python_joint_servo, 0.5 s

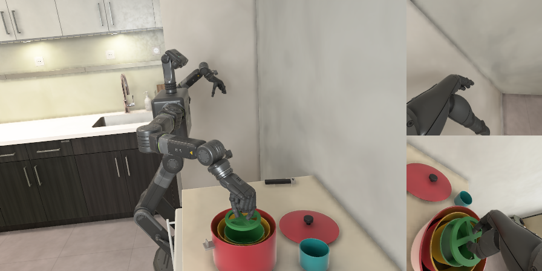R joints 71 100 -72 63 92 -53 -14, 295 -805 161, -7 -16 -98, 91 -42 0, 9, tips 15 30 124, 15 63 125, 7 45 63, -10 43 56, -22 42 51. L joints 117 112 -79 124 -107 100 -137, 244 548 272, 1 0 -100, -76 -65 0, 96, tips 15 12 123, 21 -106 124, 4 -106 125, -13 -107 122, -28 -104 102. Torso joints 365. Base. Camera 250 -1626 721, -6 94 -33, 100 4 -9
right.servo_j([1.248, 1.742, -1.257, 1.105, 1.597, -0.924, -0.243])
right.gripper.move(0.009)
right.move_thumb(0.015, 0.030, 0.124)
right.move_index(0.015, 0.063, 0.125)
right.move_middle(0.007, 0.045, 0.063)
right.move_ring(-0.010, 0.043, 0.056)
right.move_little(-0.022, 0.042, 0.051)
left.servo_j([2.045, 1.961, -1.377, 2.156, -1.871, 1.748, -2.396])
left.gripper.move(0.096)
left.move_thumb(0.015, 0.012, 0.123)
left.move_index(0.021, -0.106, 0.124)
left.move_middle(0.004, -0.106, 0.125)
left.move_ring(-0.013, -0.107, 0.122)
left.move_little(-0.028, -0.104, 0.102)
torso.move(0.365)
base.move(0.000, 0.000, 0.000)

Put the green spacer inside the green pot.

right.servo_j([1.222, 1.734, -1.335, 1.097, 1.653, -0.836, -0.256])
right.gripper.move(0.000)
right.move_thumb(0.016, 0.039, 0.122)
right.move_index(0.016, 0.055, 0.123)
right.move_ring(-0.010, 0.043, 0.055)
right.move_little(-0.021, 0.041, 0.051)
left.servo_j([2.045, 1.960, -1.378, 2.155, -1.872, 1.748, -2.395])
